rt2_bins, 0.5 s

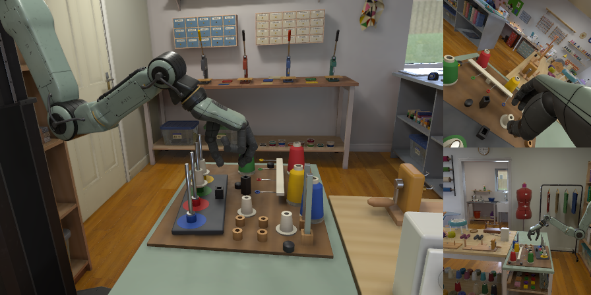R 636 13 1006, 5 2 -100, 97 25 5, 35, tips 19 29 149, 31 83 150, 8 83 150, -13 48 80. Camera 846 -699 1282, -30 90 -31, 95 30 -4

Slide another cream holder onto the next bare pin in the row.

0 157 117 90 126 129 128 178 128 128 128 128 128 128 128 128 128 128 128 128
